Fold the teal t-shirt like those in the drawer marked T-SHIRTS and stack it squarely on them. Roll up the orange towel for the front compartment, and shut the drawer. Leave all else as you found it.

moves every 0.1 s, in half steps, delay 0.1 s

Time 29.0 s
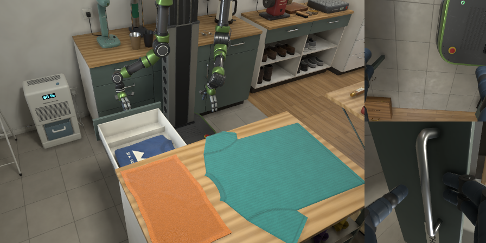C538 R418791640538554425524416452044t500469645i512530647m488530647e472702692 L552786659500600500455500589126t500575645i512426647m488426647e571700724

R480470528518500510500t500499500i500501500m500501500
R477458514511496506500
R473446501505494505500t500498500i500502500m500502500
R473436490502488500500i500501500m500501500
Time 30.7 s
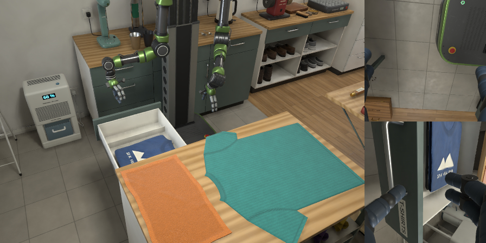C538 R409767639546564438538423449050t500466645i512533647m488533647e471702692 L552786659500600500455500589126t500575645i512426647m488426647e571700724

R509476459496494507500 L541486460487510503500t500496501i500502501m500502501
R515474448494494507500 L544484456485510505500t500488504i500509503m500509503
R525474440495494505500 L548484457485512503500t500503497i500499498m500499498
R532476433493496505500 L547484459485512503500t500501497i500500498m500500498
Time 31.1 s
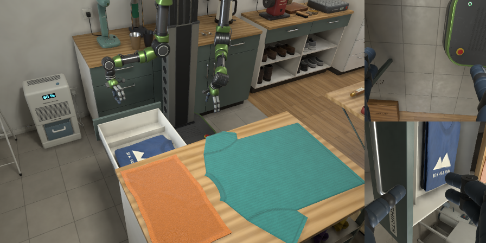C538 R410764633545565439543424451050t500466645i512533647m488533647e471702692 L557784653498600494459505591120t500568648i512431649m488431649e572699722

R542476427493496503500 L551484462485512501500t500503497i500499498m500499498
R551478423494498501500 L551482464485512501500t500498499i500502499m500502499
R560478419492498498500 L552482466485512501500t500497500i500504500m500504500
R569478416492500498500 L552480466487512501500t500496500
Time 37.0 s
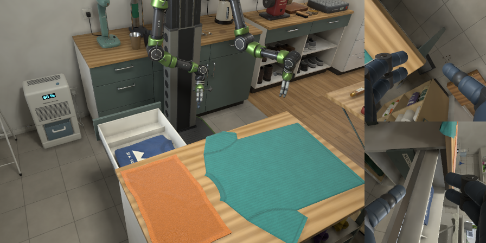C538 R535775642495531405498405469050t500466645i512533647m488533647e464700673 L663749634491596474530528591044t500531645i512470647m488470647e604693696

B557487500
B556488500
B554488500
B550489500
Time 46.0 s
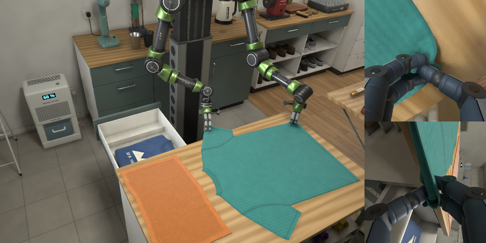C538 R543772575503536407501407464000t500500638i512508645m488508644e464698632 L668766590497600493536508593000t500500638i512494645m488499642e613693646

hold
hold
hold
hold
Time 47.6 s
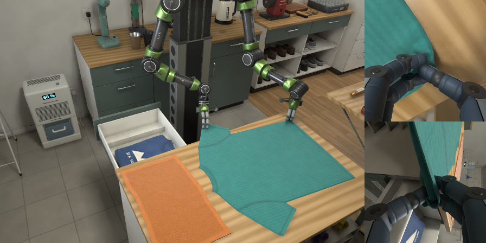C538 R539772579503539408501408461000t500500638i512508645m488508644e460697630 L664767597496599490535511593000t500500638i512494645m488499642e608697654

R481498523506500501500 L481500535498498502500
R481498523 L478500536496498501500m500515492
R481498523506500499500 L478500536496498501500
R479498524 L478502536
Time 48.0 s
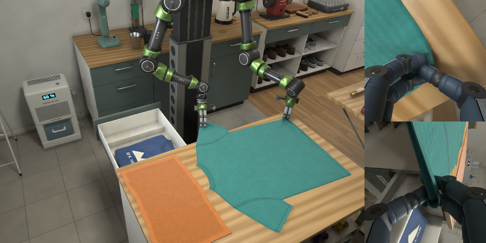C538 R536772583503542409501409458000t500500638i512508645m488508644e457695629 L661767602496599488534512593000t500500638i512494644m488499642e604699659

R479498522506500499500 L479500534498498502500
R481498523 L479500534498498502500
R481498523506500501500 L478500536496498501500t500483490i500520489
R481500523506500501500 L480502537496498501500
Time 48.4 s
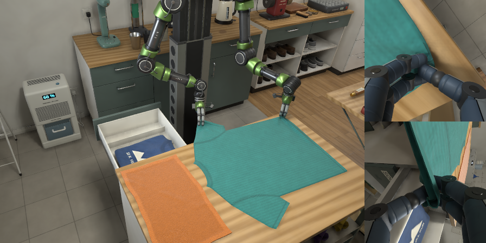C538 R533772587503545411501411455000t500500638i512508645m488508644e454694627 L658767608495599487533514593000t500500638i512494644m488500642e600700665

R481498523 L480502537
R481498523506500499500 L480500537498498502500
R479498522 L479500534498498502500t500483489i500521489
R479498522506500501500 L478500536496498501500
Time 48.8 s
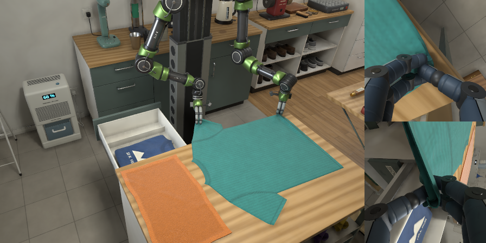C538 R530772590503548412501412452000t500500638i512508645m488508644e451693624 L654767614495599484532516593000t500499639i512494645m488500642e596701671

R481498523506500501500 L479500534496498501500m500515492
R481498523 L478500536
R481498523504500499500m500480490 L478500536498498502500m500516491
R481498523504500499500 L480500537498498502500t500482489
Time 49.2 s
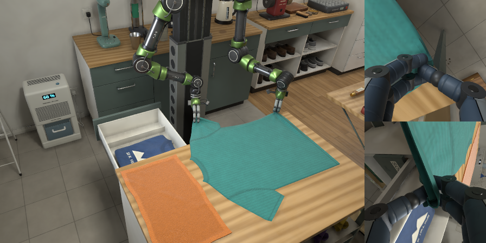C538 R527771594503550414502414450000t500500638i512508645m488508644e449691621 L651767619494598482531519593000t500499639i512495645m488500643e591702676

R481498523506500499500 L481502535498498502500
L487500524
Rt500517490 L491500512498498500500t500482488i500521488
R497500504
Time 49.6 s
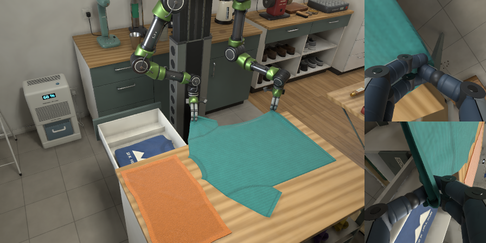C538 R524771597503553415502415447000t500500638i512508645m488508644e447690617 L648768625494598481529520593000t500499640i512495645m488500643e587702681

L500500502
hold
hold
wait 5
R502480500 L500492502496498501500
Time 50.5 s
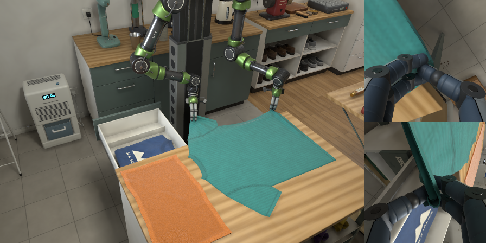C538 R524771597503553415502415447000t500500639i512509645m488508645e447690617 L647768625494598480529521594000t500499639i512495645m488500643e586702681

R502460498502500500500 L500484500491496502500
R504442493504500501500 L502476498487492503500
R505434485 L503472496485490503500
R509432477504500501500 L506472493485490503500
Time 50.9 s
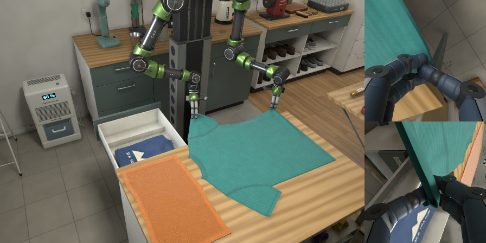C538 R524765597503555416502416445000t500500639i512509645m488508645e445689618 L648765624493597475526525593000t500499639i512495645m488500643e586702682

R514430470504500501500 L506472489485490503500
R518430463504500499500 L507472485483490503500
R521430455504500499500 L510472482483488505500
R523430448504500501500 L511472478481488504500
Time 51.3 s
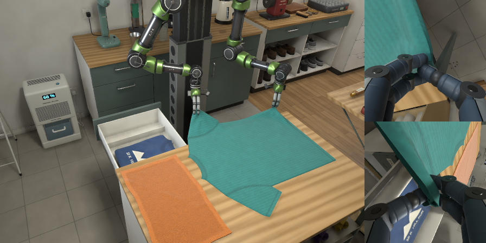C538 R527754591503557418502418443000t500500639i512509645m488508645e441688627 L649760622493594466520534592000t500499639i512495645m488500643e585702682

R526432442504500501500 L513472476481488504500
R529434439 L514472472483486503500
R532436433 L514474470487482501500
R533438427 L515476468490478500500
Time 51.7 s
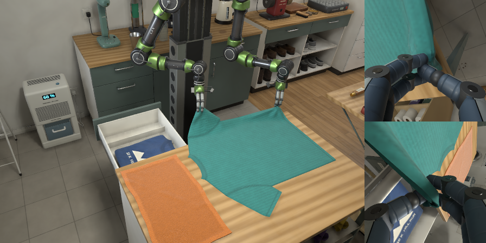C538 R531743582503559419502419441000t500500639i512509645m488508645e446690640 L651756618494590457512544589000t500499639i512495645m488500643e585702681

R535440421 L516476464490478500500
R538444416 L516478460490478500500
R541450410 L517480459490478500500
R545460403 L519486457492476500500
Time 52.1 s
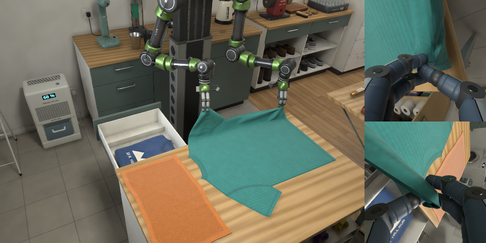C538 R537733568503559419502419441000t500500639i512509645m488508645e459695645 L654752611500587451501549587000t500499639i512495645m488500643e588702679

R547472400500500500500 L520490453492476500500
R548486396504498501500 L520494451496476501500
R548498396510496500500 L521498449502474502500
R546512397514494501500 L520504451505472503500
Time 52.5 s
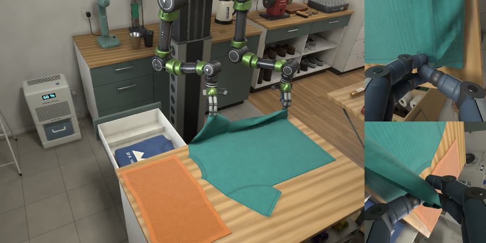C538 R545729551503560420503420440000t500500639i512509645m488508645e476700640 L657751603507585449489552585000t500499639i512495645m488500643e592702676

R543522401514494501500 L518510453508472502500
R539532408514492501500 L517514457508472502500
R536540416514492501500i500480489 L516516460508474502500
R534546423514492501500 L514518464509474504500
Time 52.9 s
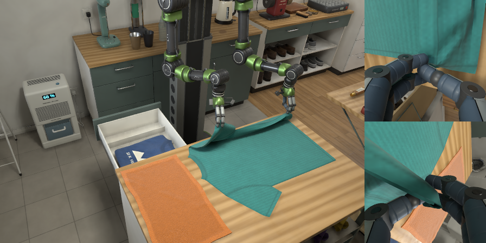C538 R553733535506567426506426434000t500500639i512509645m488508645e491702628 L661753595514588454474548584000t500499639i512495645m488500643e598701669

R531550429516492501500 L513520466509474504500
R530554433518492502500 L513522468509476504500
R528556436522494503500 L512522470509478504500
R526558442524494503500 L510524471509480506500
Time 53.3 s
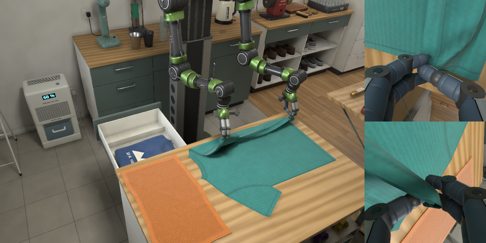C538 R558742523508574433510432427000t500500638i512509645m488508645e501701616 L664756590518591462461542582000t500499639i512496645m488500643e603700663

R523558448524494503500 L509524475509482506500
R520560455522494503500 L509524477509482506500
R516562460522494503500 L508524481509482506500m500516491
R513562468520494502500 L505524485509484506500
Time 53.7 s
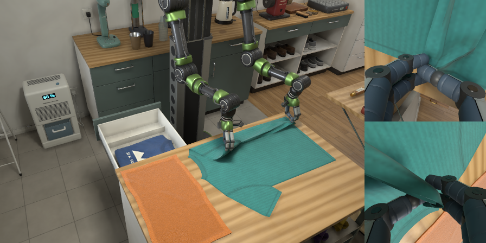C538 R562753514509582444513443419000t500500638i512509645m488508645e509697603 L666761585519593469451536579000t500499639i512496645m488500643e608698656

R509562475520494502500 L504524489509484504500
R506560483518494502500 L502524492507486504500
R504556489516494501500 L500522498507486504500
R501538496512496502500 L500514500
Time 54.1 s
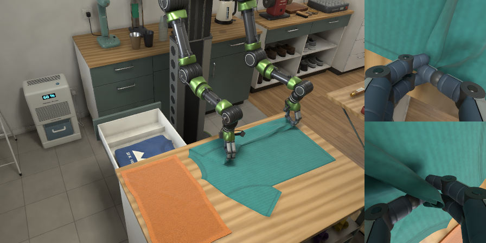C538 R564764510509588454517453414000t500500638i512509645m488508645e515692593 L666765583519595475443531576000t500499639i512496645m488500643e612695651

hold
hold
hold
hold
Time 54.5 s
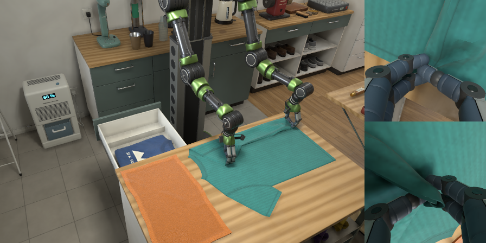C538 R565767509509590457519456412000t500501638i512509645m488508645e517689589 L667767583519596477440529575000t500499639i512496645m488500643e613694649

hold
hold
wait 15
R501496496504500501500t500513492i500482491m500482491 L500496498504500503500t500485490i500517490m500513492
R504492491508500502500t500502499i500492496m500492496 L503494495507500506500t500496498i500507496m500504498
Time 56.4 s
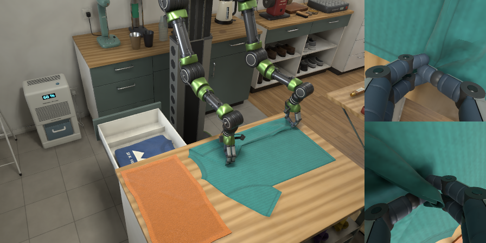C538 R565767509509590457519456412000t500501638i512509645m488508645e517689588 L667767583519596477440529575000t500499639i512496645m488500643e613694649

R505490485508500502500t500484506i500507501m500507501 L508490489507500506500t500515505i500490501m500486503
R508490483508500502500t500482507i500508502m500508502 L510490490505500505500t500515506i500491502m500488504
R510490480t500472507i500517501m500517501 L511490488504500503500t500523506i500483502m500482503
R512488474t500488503i500507501m500507501 L510490490t500509503i500493502m500493502
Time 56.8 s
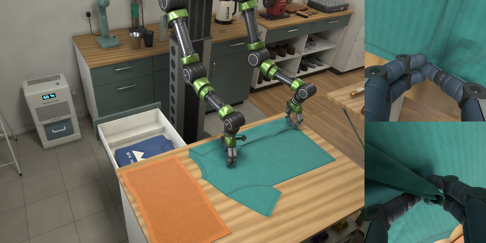C538 R566767507508592461519460410005t500490643i512513646m488512645e519686584 L668766582516597480440525576000t500508643i512491645m488492645e616692646

R514488470496500499500t500489500i500510500m500510500 L511486488498500498500t500511501i500489501m500489501
R518486465492500498500t500497500i500504500m500504500 L511482488493500494500t500503500i500497500m500496500
R518482465489494496500t500495500i500506500m500507500 L509478488488504491500t500508500i500492500m500491500
R516474464485488495500i500504500 L506474489484508489500t500502500i500498500m500497500
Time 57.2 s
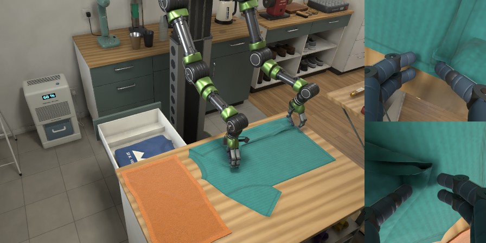C538 R568765502508591460519459411033t500474645i512524646m488524646e522682579 L670764580516597480440526575025t500522646i512479647m488480647e617691644

R508464471485478495500t500496500i500505500m500505500 L502468492480514486500t500506500i500494500m500493500
R503456478487474495500t500497500 L499464494479518485500
R499466487490478498500 L496472497484514489500
hold
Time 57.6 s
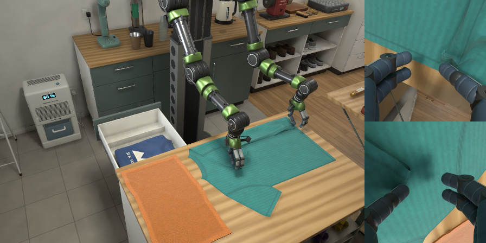C538 R571760496515588454526452416042t500470646i512529646m488529646e522682579 L671759577521593469447537576036t500527646i512474647m488474647e614694648

L498492500496504497500
hold
R500498502
hold
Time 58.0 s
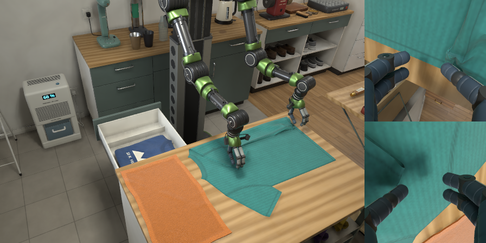C538 R570758495518587453531450419044t500469646i512530647m488530646e521683580 L671757577523591465451542576039t500529646i512473647m488472647e612695650

hold
R497490495496486507500 L501490496504512493500t500501500i500499500
R494482489491472514500 L504482491507526487500
R493476484487462522500 L507476487510536482500
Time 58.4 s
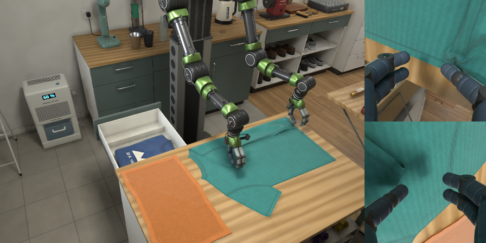C538 R570757495518587453532450420044t500469646i512530646m488530646e521683580 L671757577523591465452542577040t500529646i512472647m488472647e612695650

R491474484487460524500 L507474487512540482500i500499500m500499500
R491472484489460524500 L504474489512540482500
R491472484491460525500t500499500 L502474488512538482500
R491474486493460525500 L500474490514538482500
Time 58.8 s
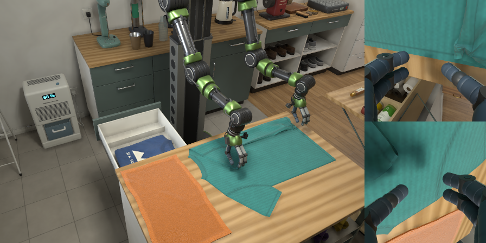C538 R570753492517585451555450433044t500469646i512530646m488530646e523682580 L672753575524591465475541588041t500530646i512471647m488471647e611694648

R492474488493460523500 L500474488513538484500t500501500i500499500
R492474490495462524500 L500474490515538487500
R491474492496462522500 L498474489515538489500
R493476494497464522500 L495474493515536489500
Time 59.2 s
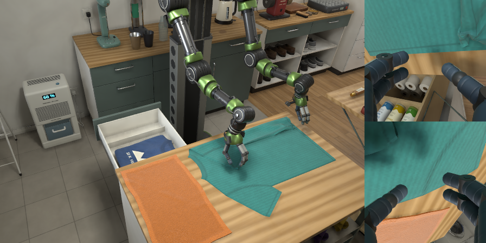C538 R568749490517586452575457450044t500468646i512530646m488530646e524681579 L673749573525591467498535594042t500530646i512471647m488471647e611694647

R493476496499464522500 L493476493514536491500t500501500m500499500
R492478498501464523500 L491478494514536491500
R492478500504466521500 L491480494514536493500
R493482503504466519500 L489482496515534495500
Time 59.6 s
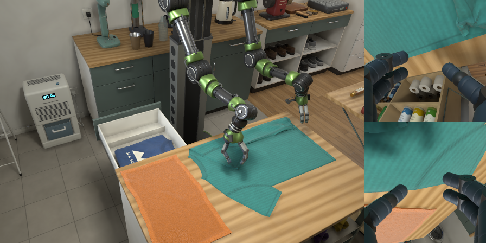C538 R567746489516588455589468468044t500468646i512530646m488530646e525681579 L672746571523592469520526594043t500531646i512471647m488471647e610694645

R493482505506466520500i500501500m500501500 L488482498515534497500t500501500i500499500m500499500
R494484507509466518500 L486484497515532499500
R494486509511466517500 L484486499514532501500
R496488511511466515500 L482488500511532504500
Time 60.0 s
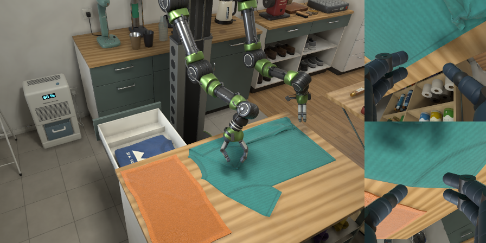C538 R566743489514591461597479486045t500468646i512530647m488531646e526681579 L670743570519594473539518590044t500532646i512470647m488470647e609694644

R495490515513468515500 L482490500511534506500i500499500
R496492520516468513500 L481492502511534506500
R496494522516468511500 L481492502511534506500
R497496522518466510500 L481494502511534506500
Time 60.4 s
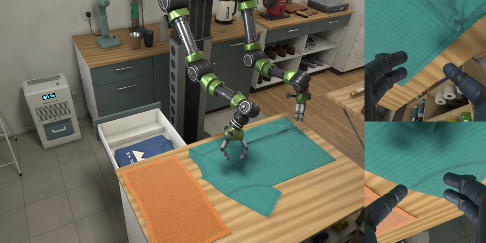C538 R566742492512595471599488503045t500468646i512531647m488531646e526680579 L667741570512597477555513582045t500532646i512469647m488470647e609694644

R497498522518466510500t500499500 L482494500511534508500
R498496520519464508500 L484494501509534506500
R498496518517464508500 L486492499509536506500
R497496514515462507500 L488492500507536504500
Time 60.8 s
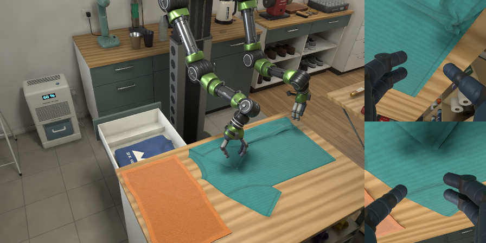C538 R566741495511598484597492522046t500468646i512531647m488531646e526680579 L664741570503598481570511570045t500532646i512469647m488470647e608693644

R498496510513462507500 L488492500507536504500t500501500m500499500
R496494507511460506500 L490492498507536504500
R497494504511458504500 L492492498508538502500
R496494501509458504500 L495492497508538502500
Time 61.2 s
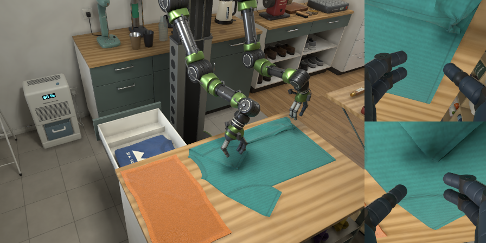C538 R565741497510599494590494542046t500468646i512531646m488531646e526680579 L662740570498599486583510555046t500532646i512469647m488469647e608694644

R496494497509456504500i500501500m500501500 L496494497506540501500
R497494493507456504500 L496494497506540499500
R496494491505454503500 L498494498506540499500
R496494489504454503500 L499494496505540497500
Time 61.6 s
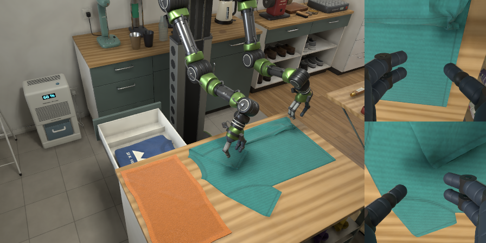C538 R565740497508600502577493563046t500468646i512531646m488531646e525680579 L662739569494599491593509535046t500533646i512469647m488469647e608694644

R495494487501454504500 L499494494505540497500i500499500
R497492483501452504500 L499494494505540497500
R498492479499452504500 L500494492505540497500
R499492477498452502500 L502494492503540495500
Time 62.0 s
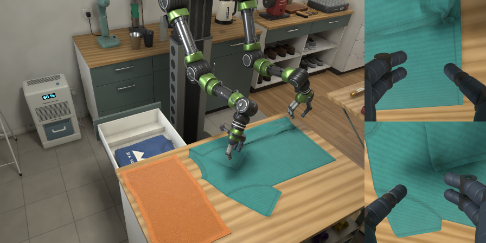C538 R565740495504600506558493582047t500468646i512531646m488532646e524680578 L662738568494600496599507512047t500533646i512469647m488469647e607694644

R499492475498452502500t500499500 L502496490503542495500
R499492473496452501500 L502496490501542494500
R500492471494452501500 L502496488501542494500
R502492470490454500500 L503496486499540494500
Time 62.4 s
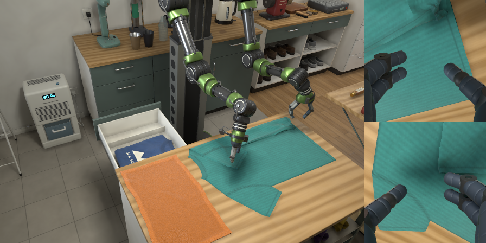C538 R565738490501600506533494594047t500467646i512531646m488532646e523680577 L662738566496600499599504489047t500533646i512468647m488469647e607694645

R504492472490456500500 L503496486500538492500
R502492480492468498500 L502496490499526494500
R500494490
L500498500500506500500
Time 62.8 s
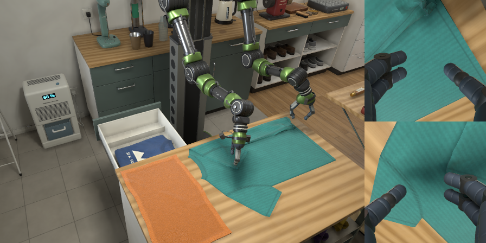C538 R565737485500600501508499600047t500467646i512531646m488532646e522681577 L663737564500600500595500468047t500533646i512468647m488469647e606695646

R500498500
hold
hold
B502501500
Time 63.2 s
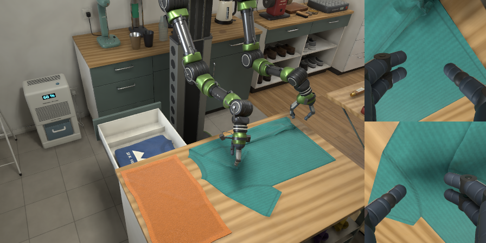C538 R565737485500600500505500600047t500467646i512531646m488532646e522681577 L663737564500600500594500465047t500533646i512468647m488469647e607695646

B509502500
B518504500
B528505500
B537507500
